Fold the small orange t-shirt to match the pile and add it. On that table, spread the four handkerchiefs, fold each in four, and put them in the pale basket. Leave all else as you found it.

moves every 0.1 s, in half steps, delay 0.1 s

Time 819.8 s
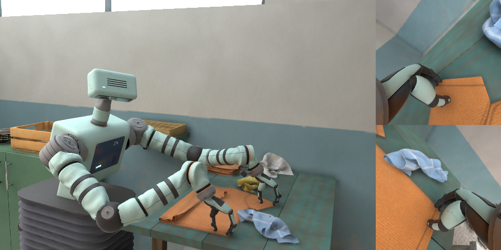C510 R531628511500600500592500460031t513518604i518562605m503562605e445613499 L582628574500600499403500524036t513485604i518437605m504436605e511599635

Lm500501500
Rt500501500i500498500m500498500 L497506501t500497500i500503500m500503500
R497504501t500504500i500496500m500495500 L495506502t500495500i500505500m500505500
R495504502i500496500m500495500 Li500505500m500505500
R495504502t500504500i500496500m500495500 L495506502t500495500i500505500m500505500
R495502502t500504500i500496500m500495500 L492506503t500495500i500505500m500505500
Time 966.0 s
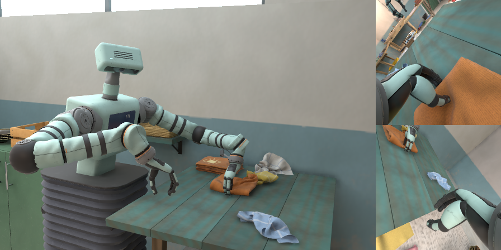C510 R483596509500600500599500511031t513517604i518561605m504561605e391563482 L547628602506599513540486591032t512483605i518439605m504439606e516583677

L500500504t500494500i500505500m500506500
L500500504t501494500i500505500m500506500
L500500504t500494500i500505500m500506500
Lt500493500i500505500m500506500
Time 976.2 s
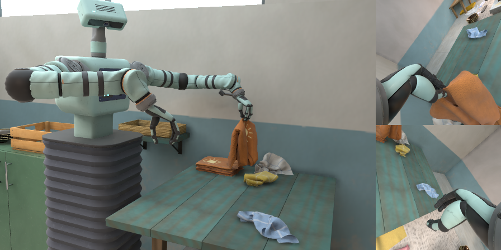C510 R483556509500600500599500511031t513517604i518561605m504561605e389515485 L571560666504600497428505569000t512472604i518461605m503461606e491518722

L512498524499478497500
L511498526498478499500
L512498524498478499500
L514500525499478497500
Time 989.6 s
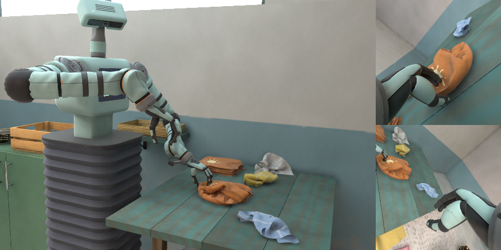C510 R483556508500600500599500511031t513517604i518561605m504561605e389515485 L519624609525597492408526531033t513483604i518438605m503438605e480568693

R498496506 L496488505502502505500
R500496506499500502500 L497480503503502508500e516486502
R500498504 L499472502503506510500m500501500
R502498507500496500500 L502466501503510510500
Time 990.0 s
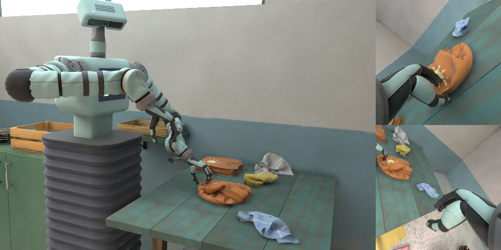C510 R483556509500600500599500511031t513517604i518561605m504561605e390515485 L519620610519598493408520534033t513483604i518438605m503438605e483565694

R506504513500490500500 L507460503505514510500
R513516527500484500500 L519446505505520510500
R521528540500480500500 L533436509505526510500
R528536550500478500500 L546434509505528510500
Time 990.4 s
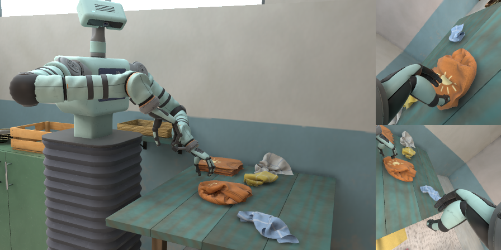C510 R486560514499600500597501522031t513517604i518561605m504561605e394519486 L523609611511599495413512548032t513483604i518438605m503439605e491555698

R533542554500476500500 L550442509505528508500
R534542550499476497500 L549458506505528508500
R533540547499478497500 L549474502504528506500e536438497
R532536545497478497500 L545482500503528503500e529450492
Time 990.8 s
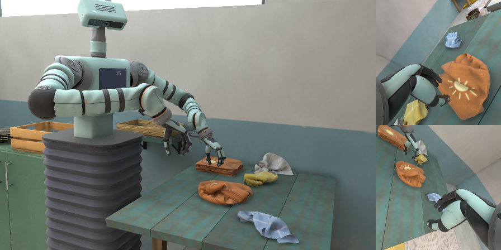C510 R494570525500600500592500540031t513517604i518561605m504561605e405529489 L534600612504600497425505566032t513483604i518438605m503439605e500540700

R535536542495478496500 L546486498501528503500e524460488
R537536542497478497500 L546490497501526503500
R542536542497478497500 L548492497502526501500
R545538539495478496500 L550492494502528501500
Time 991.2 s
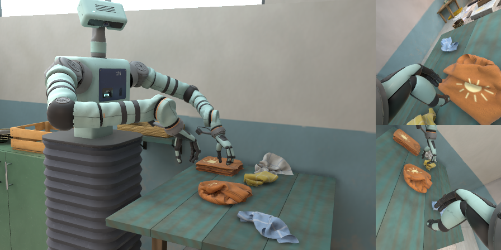C510 R503579534502600497583500555031t513517604i518561605m504561605e416537495 L544599611501600498441502580032t513483604i518438605m503439605e505532696

R548536538495478496500 L552492492502528501500
R549538539497478497500 L553494491502526501500
R545534535497480497500 L547494488502524501500
R535526526497484497500 L536494490502520501500
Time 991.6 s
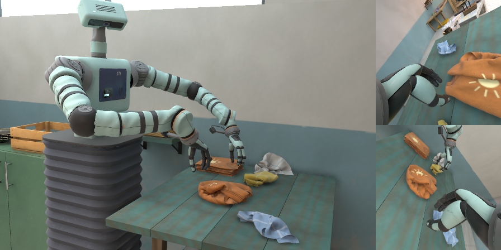C510 R514588543504600495573500568031t513517604i518561605m504561605e428542504 L556598609500600500458500591032t513483604i518438605m503439605e509529687

R523516518497488497500 L522496493500514500500
R510506508 L508496497
R499498502 L500496500
hold
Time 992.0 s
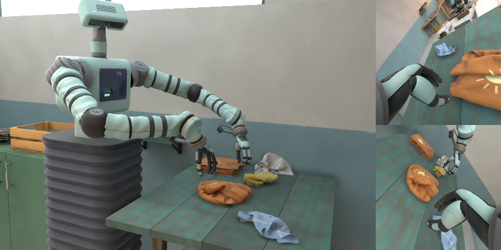C510 R518590545506600494569500572031t513517604i518561605m504561605e431543507 L560598608499600500464500593032t513483604i518438605m503439605e509531684

hold
hold
hold
R499498497 L496498499
hold
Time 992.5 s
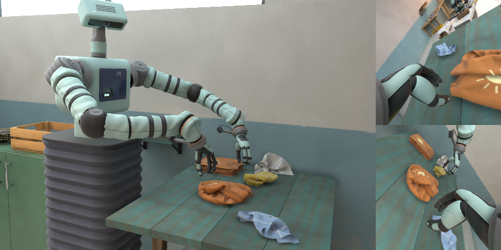C510 R518590545506600494569500572031t513517604i518561605m504561605e431543507 L560598608500600500464500593032t513483604i518438605m503439605e509531684

hold
hold
B500503500
B500513500
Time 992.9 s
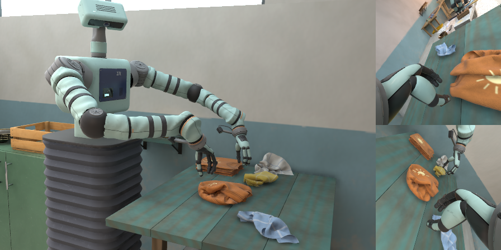C510 R518591544506600494569500572031t513517604i518561605m504561605e432543508 L560598608500600500464500593032t513483604i518438605m503439605e509531684

B500526500
B500533500
B500529500
L500498506 B500516500
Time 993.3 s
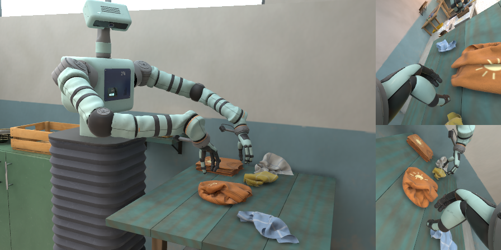C510 R524590557506600494569501572031t513517604i518561605m504561605e437543519 L565598621499600499463500593032t513483604i518438605m503439605e514531695

hold
hold
hold
hold
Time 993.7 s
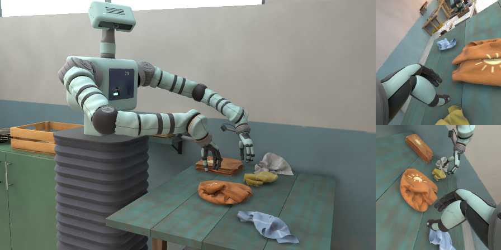C510 R523591555506600495569500572031t513517604i518561605m504561605e436543520 L565597618500600500464500593032t513483604i518438605m503439605e515531696

hold
hold
hold
hold
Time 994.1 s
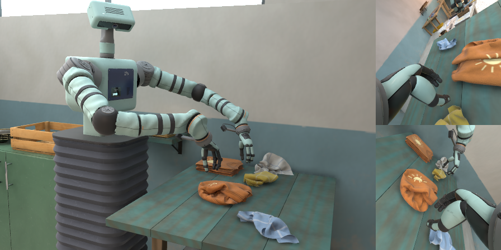C510 R524590558506600494569501572031t513517604i518561605m504561605e437543520 L566598621499600499463500593032t513483604i518438605m503439605e515531696

hold
hold
hold
R499494504e504504500 L499496504e503504499
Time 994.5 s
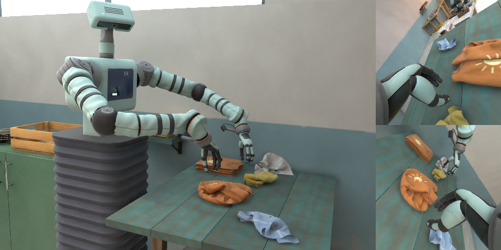C510 R523591556506600494569500572031t513517604i518561605m504561605e437543520 L565598620500600500464500593032t513483604i518438605m503439605e515531696

Re503506497 Le504506501
Re504510495 Le505508504
Re505510493 Le507508505
Re505514491 L496494499e507512505
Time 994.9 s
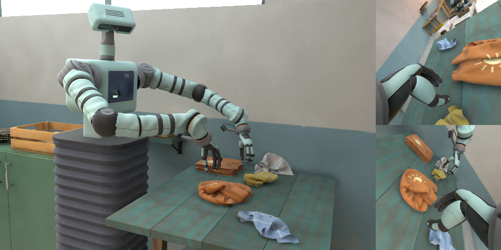C510 R524590557506600494569500572031t513517604i518561605m504561605e437545518 L565598620500600500464500593032t513483604i518438605m503439605e515532698

Re506516490 Le508514507
Re507518488 L497494501e510514508
Re510520487 Le510516508
Re510520487 Le510518508
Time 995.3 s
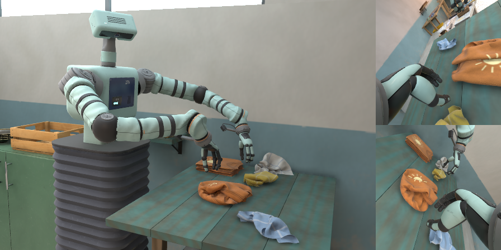C510 R524590557506600494569500572031t513517604i518561605m504561605e438549515 L565598620500600500463500593032t513483604i518438605m503439605e517535700

Re510520487 Le510518508
R498492499e510520487 Le510518506
Re511520487 Le510518506
Re511520487 Le510520506
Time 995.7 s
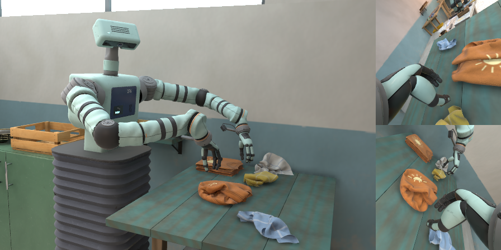C510 R524590557506600494569500572031t513517604i518561605m504561605e440554512 L565598620500600500463500593032t513483604i518438605m503439605e519539703

Re511520487 L498494499e510520506
R497498501e513520488 Le511520504
Re513520488 Le511522504
Re513520488 Le511522504
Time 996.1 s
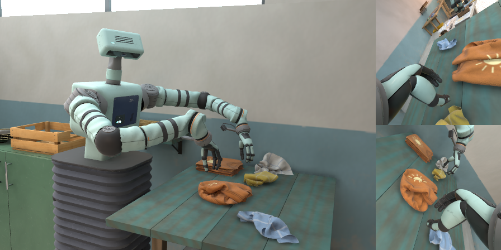C510 R524590557506600494569500572031t513517604i518561605m504561605e442558509 L565598620500600500463500593032t513483604i518438605m503439605e521543705

Re515522489 Le511522504
Re514520491 L497496501e509522504
Re512516492 L496498499e508520501
R497498501e511512494 Le507514498
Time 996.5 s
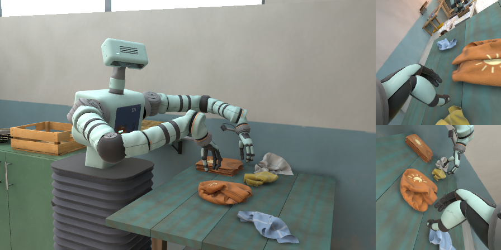C510 R524590557506600494569500572031t513517604i518561605m504561605e445562506 L565598620500600500463500593032t513483604i518438605m503439605e523547707

Re508512497 L497498501
Re507510498 Le505512498
hold
R498500499
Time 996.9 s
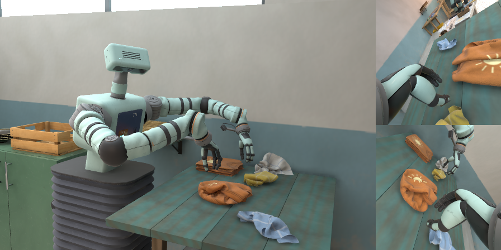C510 R524590557506600494569500572031t513517604i518561605m504561605e446564505 L565598620500600500463500593032t513483604i518438605m503439605e524549707

hold
hold
hold
R515506512t500502500i500498500m500498500 L499500502500502500500
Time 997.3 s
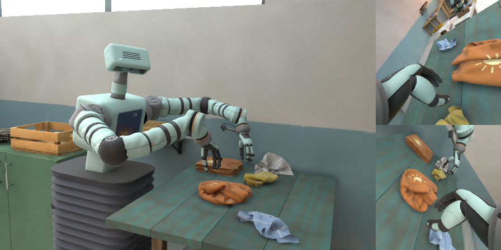C510 R524590557506600494569500572031t513517604i518561605m504561605e446564505 L565598620500600500463500593032t513483604i518438605m503439605e524549707

R532512523498498499500t500504500i500497500m500499500 L501500503500504500500
R548516536499496497500t501514497i500491498m500495499 L504500506500506500500
R560522545499496497500t500501500i500498500m500499500 L507498509500508500500
R562526546497496497500t501510498i500493498m500495499 L507498509500510500500
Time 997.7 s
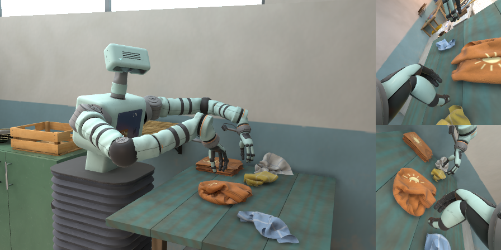C510 R534594564506600494567500574018t513526603i518555604m504558605e456566513 L567598622500600500468500595032t513483604i518438605m503439605e524549707

R558528544497496497500t499495502i500503501m500500501 L505500508500510500500
R553528540500496496500t499495501 L505500508500508500500
R549530539500496496500 L506498507501508498500
R546532535498496495500t500497500 L506498507501508498500
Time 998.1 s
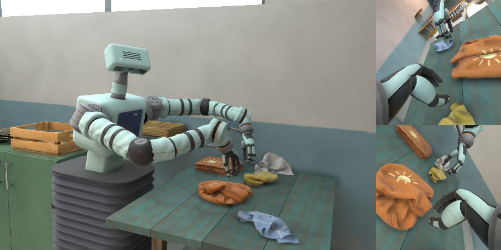C510 R547601573508599493565501576023t512521604i518557605m504558606e466569525 L569598623500600500475500597032t513483604i518438605m503439605e524551707

R541532533498496495500 L505500508500508500500
R535532531 L505500508500508500500
R534534528497498497500 L506500507500508500500
R532538528 L508500507500508500500
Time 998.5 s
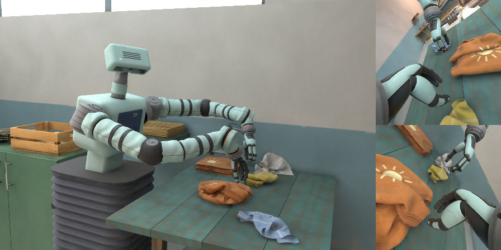C510 R556609580510599491563501578025t513520604i518558605m504558606e472571536 L571599625500600500481500598032t513483604i518438605m503439605e524552707

R528542526 L508502507501508498500
R519538518 L506502507501506498500
R511532511 L503500503500504500500
R502526505
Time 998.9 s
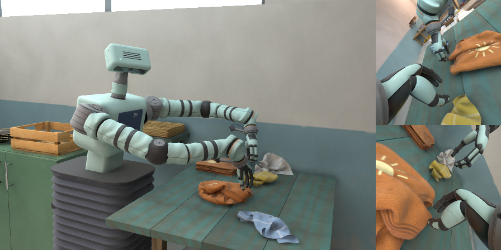C510 R562618585510599491563501578025t513520604i518558605m504558606e475574546 L573600627500600500486500599032t513483604i518438605m503439605e524553706

R497522501501500498500 L496498499
R496518500
R496516499
R496514499
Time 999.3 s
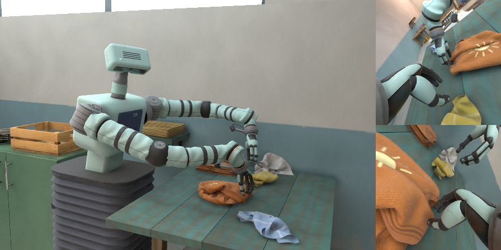C510 R562624585510599491563500578025t513520604i518558605m504558606e475576547 L573600627500600500486500599032t513483604i518438605m503439605e524553706

R496510500
R496504500
R496500499
hold
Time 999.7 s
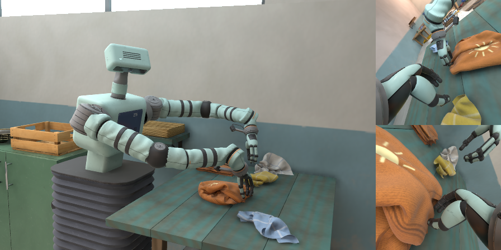C510 R562626585511599491563500578025t513520604i518558605m504558606e475577548 L573600627500600500486500599032t513483604i518438605m503439605e524553706

hold
hold
hold
R496496500
hold
R494496500
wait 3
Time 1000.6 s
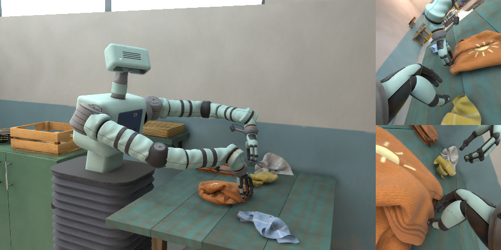C510 R562626585511599491563500578025t513520604i518558605m504558606e475577548 L573600627500600500486500599032t513483604i518438605m503439605e524553706

Rt500505500i500495500m500494500
hold
Rt500505500i500494500m500494500
Rt500504500i500494500m500494500
Rt500504500i500494500m500494500
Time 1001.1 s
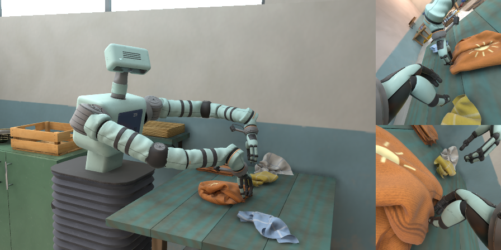C510 R562626585511599491563500578012t513526604i518551606m504551606e474577548 L573600627500600500486500599032t513483604i518438605m503439605e524553706

Rt500504500i500494500m500494499
Rt500504500i500494500m500494499
Rt500505500i500493499m500494500
Rt500505500i500493498m500495500
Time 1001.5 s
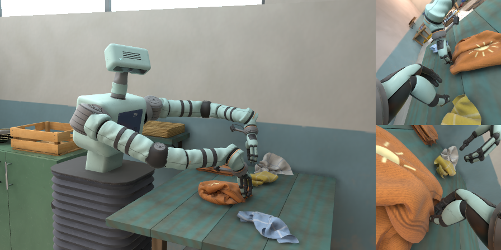C510 R562626585511599491563500578001t513530605i518544606m504543605e474577548 L573600627500600500486500599032t513483604i518438605m503439605e524553706

Rt500505500i500494498m500495500
Rt500507499
Rt501508499
Rt501511497i499494498m500497499
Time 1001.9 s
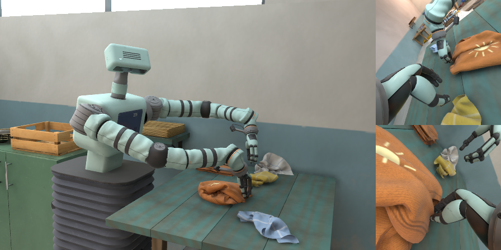C510 R562626585511599491563500578000t512531606i519544606m504539606e474577548 L573600627500600500486500599032t513483604i518438605m503439605e524553706

Rt503526489i497484493m501492495
Rt506538478i496474486m501487492
Rt507540474i495472483m502487491
Rt507538475i494472483m502489492
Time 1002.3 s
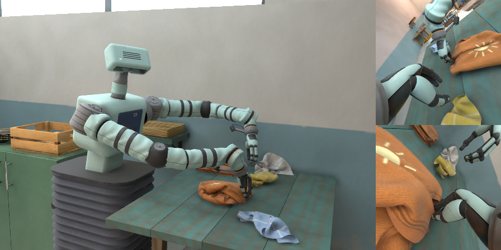C510 R562626585511599491563500578000t511537604i519544606m504536604e474577548 L573600627500600500486500599032t513483604i518438605m503439605e524553706

Ri495471483
Rt507536476
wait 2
R494486498500506500500
R493474495502512501500
R492468488504516501500
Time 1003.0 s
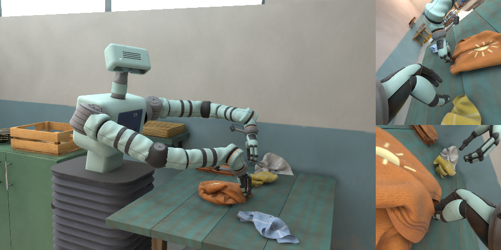C510 R561624585510599491565500576000t511538604i519543606m503537604e474576546 L573600627500600500486500599032t513483604i518438605m503439605e524553706

R489466483503522503500
R486474482503524503500
R485486479504526501500
R484494475504526501500
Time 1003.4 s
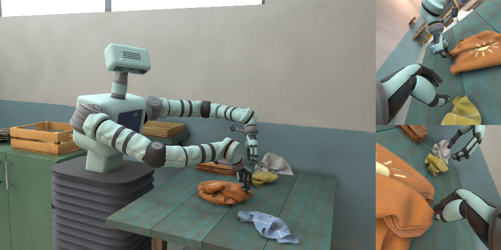C510 R559618581507599492577500564000t511538604i519543606m503537604e472575539 L573600627500600500486500599032t513483604i518438605m503439605e524553706

R483498472503526503500
R482498469503528503500
R481496467504528501500
R478496462504526501500
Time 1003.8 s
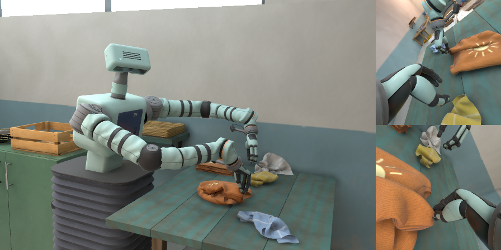C510 R556618575504600493589500546000t511538604i519543606m503537604e468576533 L573600627500600500486500599032t513483604i518438605m503439605e524553706

R478496462502524501500
R481496467502520501500
R484498475501516503500
R492498486
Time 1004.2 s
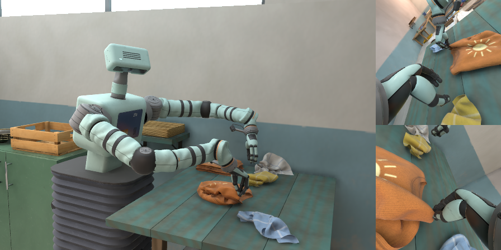C510 R552618567502600495595500530000t511538604i519543606m503537604e464577527 L573600627500600500486500599032t513483604i518438605m503439605e524553706

R497496497500502500500
hold
hold
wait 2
L492504482501502498500t500497500i500503500m500502500
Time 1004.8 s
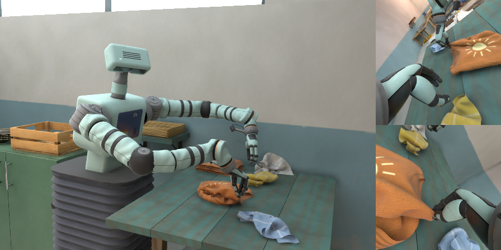C510 R552618567501600495596500528000t511538604i519543606m503537604e464577527 L573600627500600500486500599032t513483604i518438605m503439605e524553706

L489512461501504496500t500493499
L485520445500504494500t500498500i500500501
L482530435501506492500t500496499i500502500m500502499
R496498499 L481534439502508490500t501488497i500508498m500505499
